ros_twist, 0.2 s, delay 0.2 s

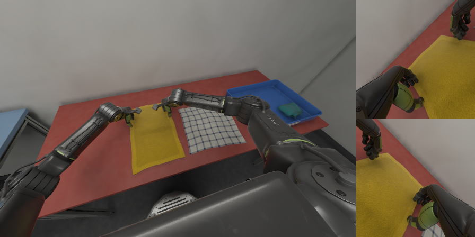R 583 -106 50, -1 0 -100, 98 20 -1, 40, tips 15 19 124, 21 75 125, 4 75 125, -12 75 121, -28 77 109. L 580 110 48, -2 1 -100, -99 15 2, 40, tips 15 -19 124, 21 -74 125, 4 -74 125, -12 -75 121, -28 -77 109. Base. Camera 97 -23 609, 59 -18 -78, -30 -96 0

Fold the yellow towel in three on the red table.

right_twist: {linear: {x: 0.003, y: 0.001, z: -0.052}, angular: {x: 0.00, y: 0.00, z: 0.00}}
right_gripper: {position: 0.041}
right_thumb: {thumb_x: 0.000, thumb_y: 0.000, thumb_z: 0.000}
right_index: {index_x: 0.000, index_y: 0.000, index_z: 0.000}
right_middle: {middle_x: 0.000, middle_y: 0.000, middle_z: 0.000}
right_ring: {ring_x: 0.000, ring_y: 0.000, ring_z: 0.000}
right_little: {little_x: 0.000, little_y: 0.000, little_z: 0.000}
left_twist: {linear: {x: 0.001, y: -0.004, z: -0.050}, angular: {x: 0.00, y: 0.00, z: 0.00}}
left_gripper: {position: 0.040}
left_thumb: {thumb_x: 0.000, thumb_y: 0.000, thumb_z: 0.000}
left_index: {index_x: 0.000, index_y: 0.000, index_z: 0.000}
left_middle: {middle_x: 0.000, middle_y: 0.000, middle_z: 0.000}
left_ring: {ring_x: 0.000, ring_y: 0.000, ring_z: 0.000}
left_little: {little_x: 0.000, little_y: 0.000, little_z: 0.000}
cmd_vel: {linear: {x: 0.000, y: 0.000}, angular: {z: 0.00}}
